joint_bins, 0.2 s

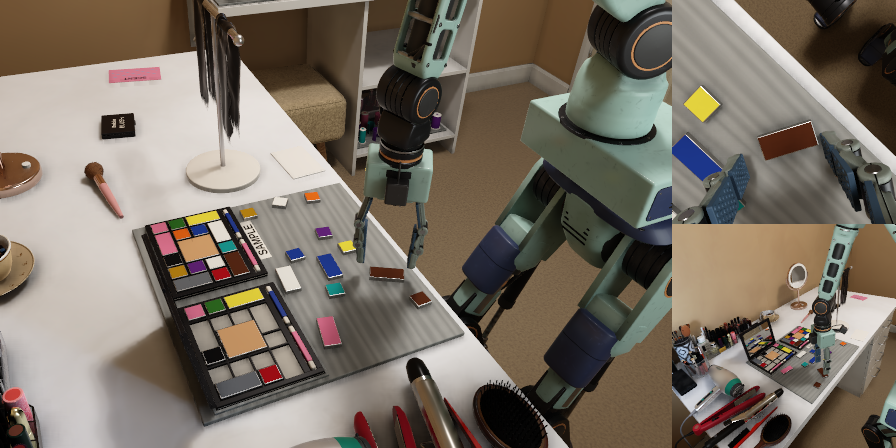R joints 17 36 11 131 -27 15 -40, 383 -43 63, 1 0 -100, -85 52 -1, 69. Torso joints 367. Base. Camera 832 635 732, -37 -70 -61, -90 43 5

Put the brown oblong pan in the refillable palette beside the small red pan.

128 129 127 130 125 125 125 128 128 128 128 128
